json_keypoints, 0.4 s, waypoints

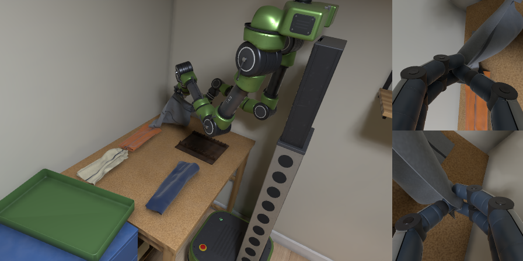R 562 -278 152, 72 -10 -68, 35 -80 49, 0, tips 0 -6 145, 12 2 147, -12 3 146. L 576 -91 309, 61 -49 -62, -71 0 -70, 0, tips 0 2 144, 12 0 145, -12 -2 147. Base. Camera -156 1123 939, 37 -77 -52, -86 -50 13
{"right": {"points": [475.8, -265.8, 234.0, 559.0, -270.3, 147.0, 566.0, -286.2, 156.9], "thumb": [0.0, -5.5, 145.1], "index": [11.5, 2.0, 147.0], "middle": [-11.5, 2.5, 146.2]}, "left": {"points": [502.3, -31.4, 383.6, 568.4, -90.6, 302.2, 582.6, -90.6, 316.2], "thumb": [0.0, 2.4, 144.3], "index": [11.5, -0.4, 145.3], "middle": [-11.5, -2.4, 146.6]}, "base": [0.0, 0.0, 0.000]}

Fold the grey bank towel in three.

{"right": {"points": [485.2, -275.1, 287.1, 573.4, -277.6, 205.2, 582.2, -290.7, 217.5], "thumb": [0.0, 17.2, 131.7], "index": [11.5, -17.9, 135.8], "middle": [-11.5, -15.2, 136.9]}, "left": {"points": [506.0, -24.4, 409.7, 581.8, -76.6, 332.0, 594.8, -76.5, 347.1], "thumb": [0.0, -18.2, 131.6], "index": [11.5, 15.7, 136.5], "middle": [-11.5, 15.7, 136.5]}, "base": [-0.2, 0.0, 0.000]}
